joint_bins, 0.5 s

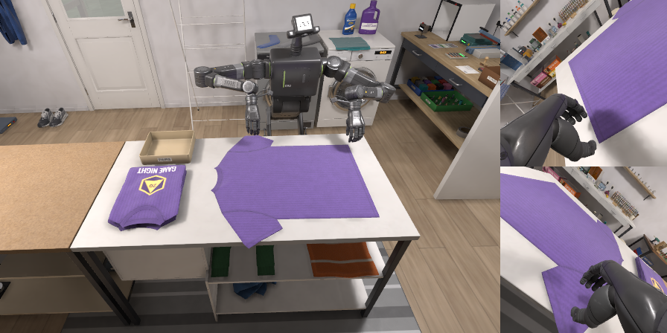R joints 106 74 -97 139 -122 72 -114, 395 -244 70, 1 0 -100, 100 8 1, 45, tips 15 16 125, 21 76 125, 4 75 125, -12 76 122, -28 78 109. L joints 68 56 -53 121 51 -87 54, 482 236 67, 0 1 -100, -100 0 0, 45, tips 15 -16 125, 21 -76 125, 4 -75 125, -12 -76 122, -27 -78 109. Torso joints 184. Base. Camera 1691 -270 925, -76 -1 -65, 1 100 -3

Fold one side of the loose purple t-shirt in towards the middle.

118 146 122 127 118 112 114 85 128 131 128 128 127 128 128 127 128 128 127 128 128 127 128 124 119 122 121 117 132 130 86 128 125 128 128 129 128 128 129 128 128 129 128 128 129 128 128 128 128 128
